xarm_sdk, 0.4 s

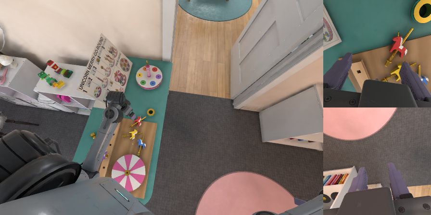R 437 -638 122, 6 -4 -100, -45 89 -6, 42. L 297 356 114, 0 0 -100, 0 -100 0, 94. Base. Head 35 69. Camera 206 32 881, 30 21 -93, 58 -82 0
right.set_servo_cartesian([437.4, -638.5, 122.4, -176.4, 2.1, -153.3])
right.set_gripper_position(376)
left.set_servo_cartesian([296.9, 356.3, 113.8, -179.9, 0.1, 0.0])
left.set_gripper_position(850)
base.move(0.0, 0.0, 0.0)
head.move(35.2, 68.8)

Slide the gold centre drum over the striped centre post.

right.set_servo_cartesian([437.2, -638.8, 122.5, -176.4, 2.0, -153.3])
left.set_servo_cartesian([296.7, 356.0, 113.8, -180.0, 0.0, 0.0])
base.move(2.0, 5.9, -8.6)
